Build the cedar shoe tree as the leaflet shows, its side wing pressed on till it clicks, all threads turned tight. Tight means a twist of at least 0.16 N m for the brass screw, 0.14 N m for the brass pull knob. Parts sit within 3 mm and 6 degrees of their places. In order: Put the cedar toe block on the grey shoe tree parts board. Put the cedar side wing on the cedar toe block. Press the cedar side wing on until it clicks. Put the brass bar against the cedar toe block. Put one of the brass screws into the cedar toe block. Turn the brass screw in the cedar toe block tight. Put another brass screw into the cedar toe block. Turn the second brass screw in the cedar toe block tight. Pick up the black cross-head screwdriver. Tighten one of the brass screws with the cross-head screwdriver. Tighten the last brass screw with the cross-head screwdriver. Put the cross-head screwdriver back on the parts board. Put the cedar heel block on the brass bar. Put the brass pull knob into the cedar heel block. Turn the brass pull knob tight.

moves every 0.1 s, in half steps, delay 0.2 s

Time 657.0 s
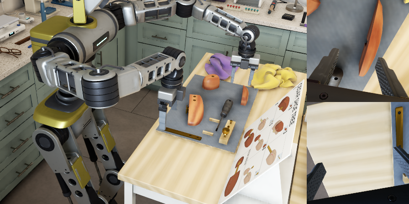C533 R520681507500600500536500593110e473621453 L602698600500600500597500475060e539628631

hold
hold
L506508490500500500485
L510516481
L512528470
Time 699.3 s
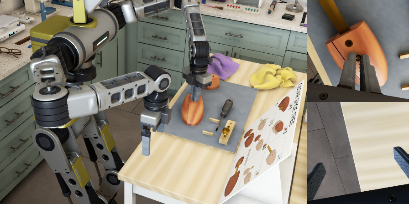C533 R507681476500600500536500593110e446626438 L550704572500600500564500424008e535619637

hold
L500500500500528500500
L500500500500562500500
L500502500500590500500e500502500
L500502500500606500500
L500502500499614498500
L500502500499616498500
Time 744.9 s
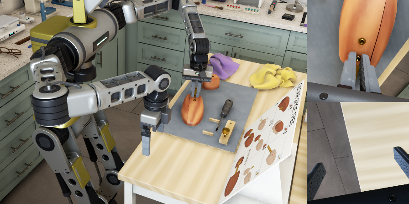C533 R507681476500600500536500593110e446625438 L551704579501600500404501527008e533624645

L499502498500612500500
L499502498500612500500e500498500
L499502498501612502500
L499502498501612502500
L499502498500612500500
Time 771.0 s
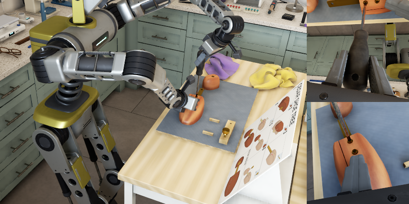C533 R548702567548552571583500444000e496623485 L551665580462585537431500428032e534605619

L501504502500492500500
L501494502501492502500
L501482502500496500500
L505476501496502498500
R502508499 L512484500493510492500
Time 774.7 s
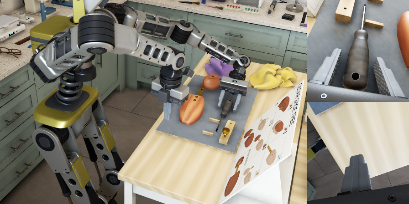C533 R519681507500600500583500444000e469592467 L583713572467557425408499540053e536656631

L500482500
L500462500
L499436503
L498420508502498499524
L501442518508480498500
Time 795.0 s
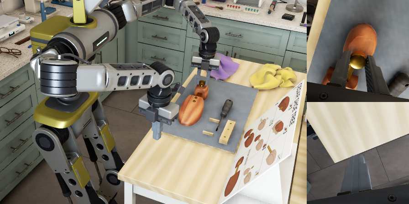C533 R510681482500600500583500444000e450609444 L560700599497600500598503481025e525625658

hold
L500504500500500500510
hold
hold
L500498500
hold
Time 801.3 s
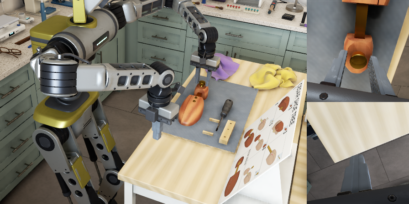C533 R510681482500600500583500444000e450609444 L560700599500600500404500529035e525627659

L500500500500388500500
L500500500500386500500e498492501
L500500500500386500500
L500500500502388499500
L500500500502388499500
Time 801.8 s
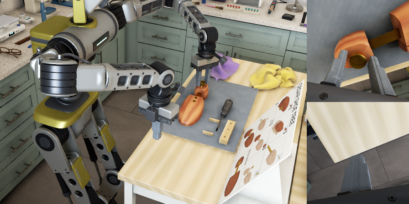C533 R510681482500600500583500444000e450609444 L560700599500600500428500430035e525626659

L500500500500388500500
L500500500500390500500e500496500
L500500500500408500500
L500500500500432500500
L500500500500456500500
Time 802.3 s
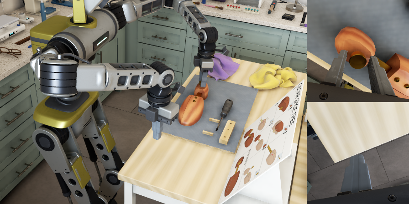C533 R510681482500600500583500444000e450609444 L560700599500600500520500402035e525626659

L500500500500474500486
hold
L500500500500498500500
hold
L500500500500500500496
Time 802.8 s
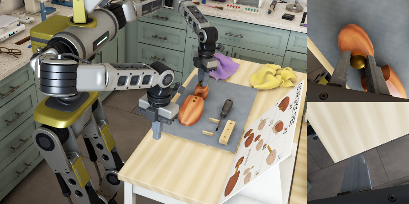C533 R510681482500600500583500444000e450609444 L560700599500600500541500409025e525626659

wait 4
L500502500500528500500
L500502500500560500500e501496497
L500502500500586500500
L500502500500604500500
L500502500500610500500
L500502500500612500500e502498496
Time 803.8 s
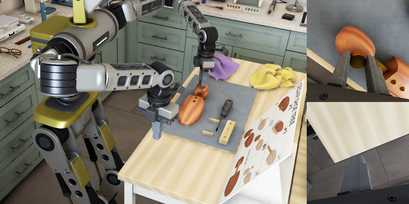C533 R510681482500600500583500444000e450609444 L560700599500600500503500400025e524626659

L500502500500614500500
L500502500502614499500
L500502500500612500500
L500502500500612500500e500500500
L500502500500612500500
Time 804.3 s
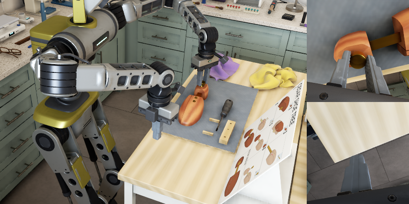C533 R510681482500600500583500444000e450609444 L560700599500600500415500448025e525626659

L500502500500614500500
L500502500500614500500
L500502500500612500500e500498500
L500504500498612501500
L500502500498614501500
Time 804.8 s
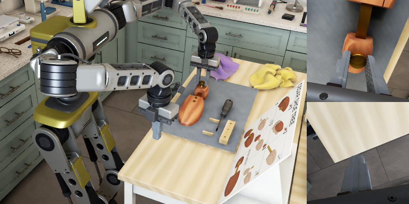C533 R510681482500600500583500444000e450609444 L560700599500600501419499558025e525627659

L500502500500614500500
L500502500500612500500e500498500
L500502500498612501500
L502502499500610500500
L502502499500592500500
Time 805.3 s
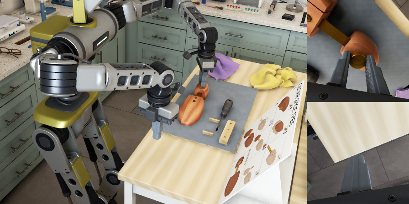C533 R510681482500600500583500444000e450609444 L560700599500600501511499599025e525627659

L500500500498570501500
L500500500498544501500
L500500500500524500510e501494497
L502500499499510498500
hold
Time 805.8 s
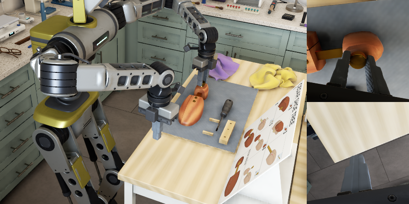C533 R510681482500600500583500444000e450609444 L560701599499600500570500571025e525628659

L500500500500500500500
L500500500500496500500
L500500500500472500500
L500500500500442500500
L500500500500416500500
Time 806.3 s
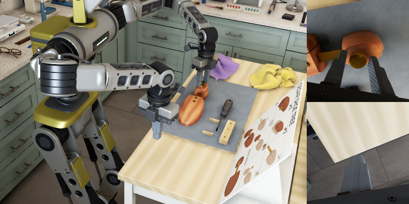C533 R510681482500600500583500444000e450609444 L560701599500600500570500572035e525627659

L500500500500398500500e500498500
L500500500500388500500
L500500500500386500500
L500500500500388500500e501492497
L500500500500388500500
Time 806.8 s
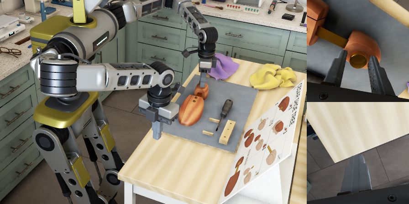C533 R510681482500600500583500444000e450609444 L560701599500600500489500599035e525628659

L500500500500388500500
L500500500500388500500
L500500500500386500500
L500500500500386500500e498492501
L500500500500388500500
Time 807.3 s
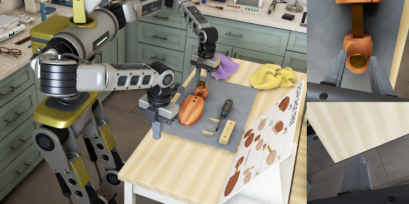C533 R510681482500600500583500444000e450609444 L560701599500600500408500539035e525627659

L499500498499388498500
L500500500500388500500
L500500500500388500500
L500500500500388500500e501494497
L500500500500386500500
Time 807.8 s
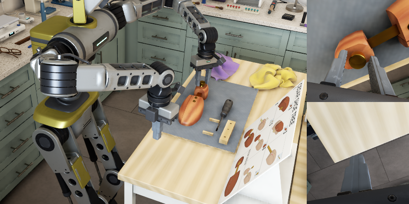C533 R510681482500600500583500444000e450609444 L560700599500600500421500439035e525627659

L500500500500386500500
L500500500502390499500
L500500500502410499500e502496496
L500500500500432500500
L500500500500456500500
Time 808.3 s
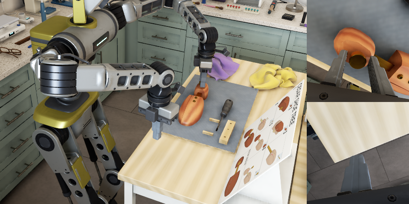C533 R510681482500600500583500444000e450609444 L560701599500600500513500401035e525626659

L500500500500474500486
L500500500
hold
L500502500500500500500
L500502500500500500496
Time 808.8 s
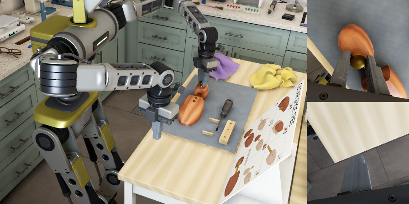C533 R510681482500600500583500444000e450609444 L560701599500600500541500409025e525626659

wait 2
L500502500500528500500
L500502500500560500500
L500502500501586502500e502498496
L500502500501602502500
L500502500500612500500
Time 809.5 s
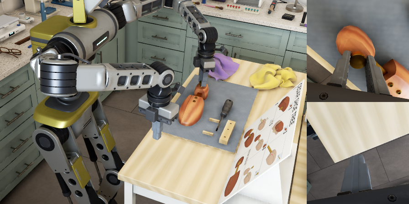C533 R510681482500600500583500444000e450609444 L560701599500600500503500400025e525626659

L500504500500614500500e500500500
L500502500500612500500
L500502500500612500500
L500502500500614500500
L500502500500614500500e500498500
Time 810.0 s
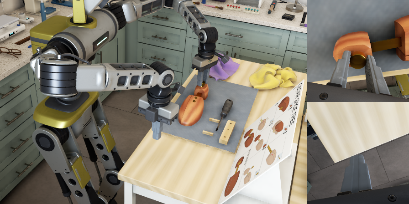C533 R510681482500600500583500444000e450609444 L560701599500600500415500448025e525627659

L500502500500612500500
L500502500500612500500
L500502500500614500500
L500502500500614500500e500500500
L500502500500612500500
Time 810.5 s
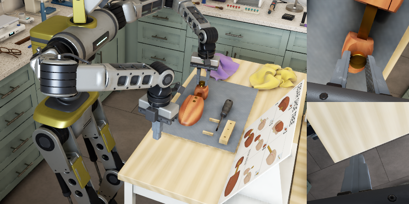C533 R510681482500600500583500444000e450609444 L560701599500600500408500540025e525627659

L500502500500612500500
L500502500498612501500e500502500
L500502500498614501500
L502502499500614500500
L502502499500610500500e500500500
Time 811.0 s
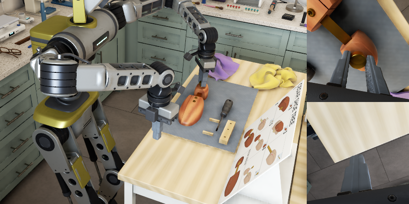C533 R510681482500600500583500444000e450609444 L560701599500600500501500600025e525627659

L502500499498592501500
L500500500500568500500
L500500500500544500500
L500500500498526501510
hold
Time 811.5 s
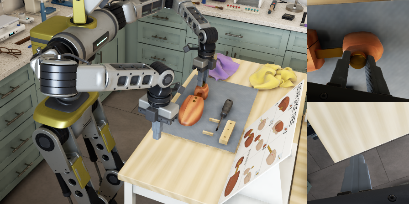C533 R510681482500600500583500444000e450609444 L560701599500600501569500572025e525628659

L502500499500502500500
hold
L500500500500496500500
L500500500500472500500
L500500500499442498500e498492501
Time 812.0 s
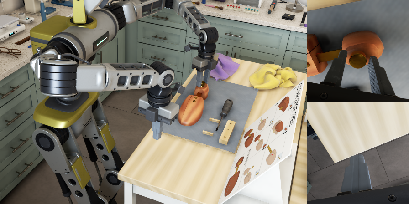C533 R510681482500600500583500444000e450609444 L560701599499600500572500570035e525628659

L500500500500416500500
L500500500500398500500
L500502500500388500500
L500500500500386500500
L500500500500388500500e500496500
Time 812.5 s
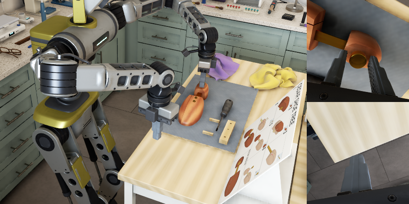C533 R510681482500600500583500444000e450609444 L560701599500600500500500600035e525628659

L500500500500388500500
L500500500500388500500
L500500500500388500500e501496497
L500500500500386500500
L499498498500386500500
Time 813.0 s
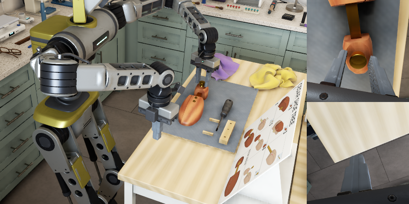C533 R510681482500600500583500444000e450609444 L560701599500600500418500558035e525627659

L500500500500388500500
L500500500500388500500e498492501
L500500500500388500500
L500500500502388499500
L498502501502388499500
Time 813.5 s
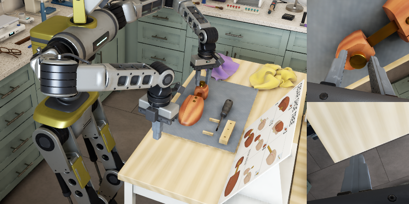C533 R510681482500600500583500444000e450609444 L560701599500600500415499448035e525626659

L500500500500388500500e500498500
L500500500500386500500
L500500500500390500500
L500500500500408500500e501494497
L500500500500430500500
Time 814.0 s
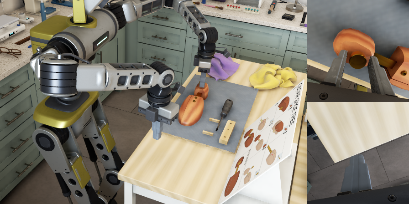C533 R510681482500600500583500444000e450609444 L560701599500600500503500400035e525626659

L500500500500456500500
L500500500500476500486
L500500500500490500500
hold
L500500500500500500500
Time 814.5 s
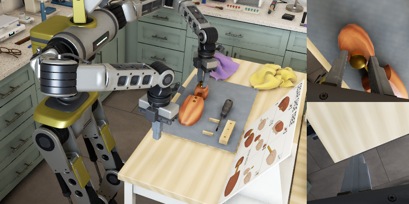C533 R510681482500600500583500444000e450609444 L560701599500600500541500409025e525625659

hold
L500500500500500500496
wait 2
L500500500500528500500
L500500500500558500500
L500502500500584500500
L500502500500602500500e500500500
L500502500500610500500
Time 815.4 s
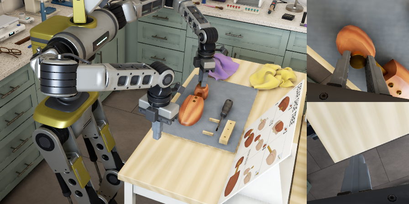C533 R510681482500600500583500444000e450609444 L560701599500600500513500401025e525626659

L500502500500610500500
L500502500500610500500
L500502500500612500500e500498500
L500502500498612501500
L500502500498612501500
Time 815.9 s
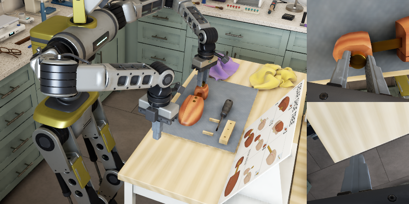C533 R510681482500600500583500444000e450609444 L560701599500600501416500446025e525626659

L500502500500610500500
L500502500500610500500e500500500
L500502500500612500500
L500502500500612500500
L500502500500610500500e500498500
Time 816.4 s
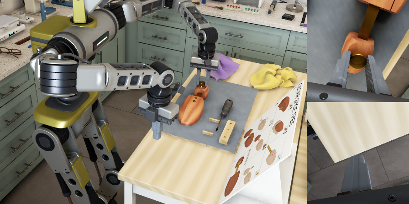C533 R510681482500600500583500444000e450609444 L560701599500600500411500546025e525627659

L500502500500610500500
L500502500500612500500
L500502500500612500500
L500500500500612500500
L500500500500608500500e501496497
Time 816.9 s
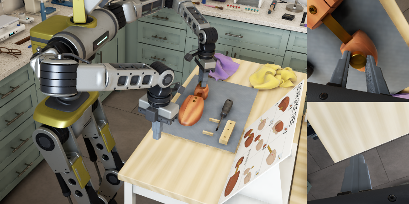C533 R510681482500600500583500444000e450609444 L560701599500600500485500599025e525627659

L500500500500590500500
L500500500500568500500
L500500500500544500500
L500500500500524500510
L500500500500510500500
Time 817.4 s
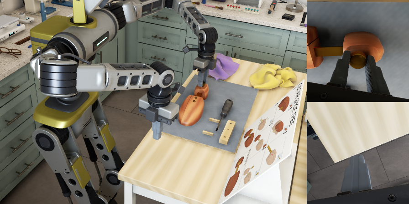C533 R510681482500600500583500444000e450609444 L560701599500600500564500577025e525628659

hold
hold
L500498500500496500500
L500500500500472500500
L500500500500444500500
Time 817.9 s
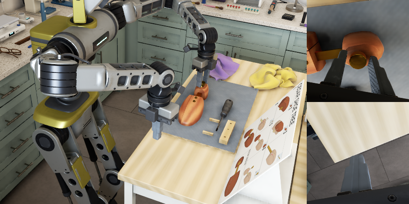C533 R510681482500600500583500444000e450609444 L560701599500600500567500574035e525628659

L500500500500416500500
L500500500500396500500e501492497
L500500500500388500500
L502500499500388500500
L500500500500388500500
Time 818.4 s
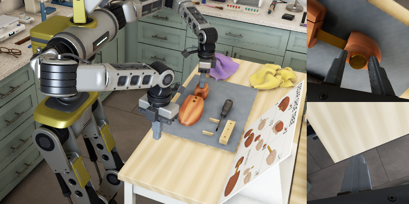C533 R510681482500600500583500444000e450609444 L560701599500600500493500600035e525627659

L500500500500386500500e498496504
L500500500500386500500
L500500500500388500500
L498500501500388500500e498496501
L500500500499388498500
